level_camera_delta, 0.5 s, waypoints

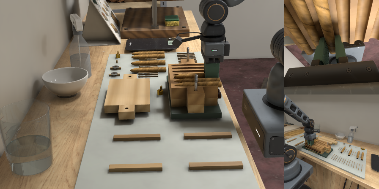R 187 451 1187, 0 100 0, 1 0 100, 17. Base. Camera 557, -1 40 92, 100 3 0

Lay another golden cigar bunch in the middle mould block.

R471457555500500500515 B500500500
